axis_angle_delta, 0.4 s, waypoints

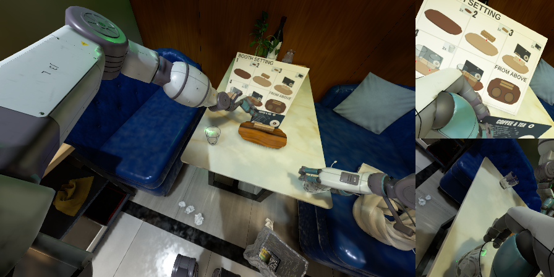R 528 -363 788, 30 -11 -95, 27 96 -3, 95, tips 21 0 153, 30 116 155, 6 116 154. L 853 -83 820, -2 -82 -57, -100 -3 9, 0, tips 22 -48 153, 29 -63 155, 6 -67 154. Base. Camera 220 19 1344, 59 16 -79, 26 -97 0

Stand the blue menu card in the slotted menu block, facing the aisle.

right position: 0.0 0.0 0.0; gripper: 9.6; thumb: 0.0 -0.1 0.0; index: 0.0 -0.1 0.0; middle: 0.0 0.1 0.1
left position: 0.1 0.0 -0.5; rotation: -0.85 -0.08 0.51 0.1; thumb: 0.1 -1.0 -0.3; index: 0.0 0.7 -0.3; middle: 0.0 0.2 -0.1
base: 0.0 0.0 0.0
